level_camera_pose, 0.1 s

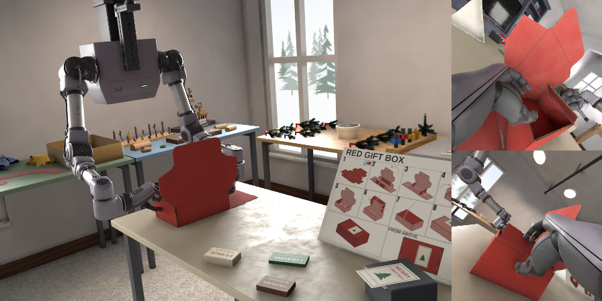R -269 524 1504, 66 62 43, 52 -79 33, 54, tips 15 14 124, 24 82 125, 5 84 125, -11 40 65, -27 38 59. L -107 530 1624, -82 18 -54, -53 9 84, 45, tips 15 -17 124, 23 -77 126, 5 -77 125, -11 -40 66, -27 -38 60. Base. Camera 1366, -2 23 97, 100 9 0
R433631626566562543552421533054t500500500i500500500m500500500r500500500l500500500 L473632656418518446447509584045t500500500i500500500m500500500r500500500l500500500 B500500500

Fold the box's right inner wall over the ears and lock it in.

R434631627557573537562432540036t501507500i500497500m500496500r500500498l500500497 L473633656417518446447509584045t498500500m500501500l500501500
